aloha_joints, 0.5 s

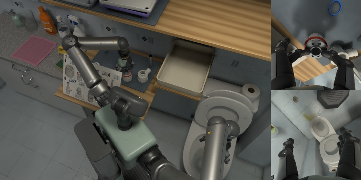R joints 1 140 25 126 -69 52 58, 369 -311 228, 0 0 -100, 0 100 0, 126, tips 0 -75 145, 23 74 147, 0 74 147, -23 74 147. L joints 15 126 -13 131 -69 28 -64, 330 456 92, 1 1 -100, 98 -19 1, 26, tips 0 23 130, 23 -77 145, 0 -21 132, -23 -77 145. Torso joints 593. Base. Camera -128 -430 1339, 28 48 -83, 83 -56 -4
[0.260, 2.194, -0.230, 2.278, -1.205, 0.482, -1.116, 0.21, 0.000, 0.023, 0.130, 0.023, -0.077, 0.145, 0.000, -0.021, 0.132, -0.023, -0.077, 0.145, 0.021, 2.446, 0.440, 2.200, -1.210, 0.915, 1.007, 1.00, 0.000, -0.075, 0.145, 0.023, 0.074, 0.147, 0.000, 0.074, 0.147, -0.023, 0.074, 0.147, 0.593, 0.000, 0.000, 0.000]

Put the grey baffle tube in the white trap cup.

[0.259, 2.194, -0.230, 2.279, -1.204, 0.481, -1.115, 1.00, 0.000, 0.075, 0.146, 0.023, -0.074, 0.146, 0.000, -0.072, 0.147, -0.023, -0.074, 0.147, 0.022, 2.447, 0.439, 2.198, -1.211, 0.916, 1.005, 1.00, 0.000, -0.075, 0.145, 0.023, 0.074, 0.147, 0.000, 0.074, 0.147, -0.023, 0.074, 0.147, 0.593, 0.000, 0.000, 0.000]
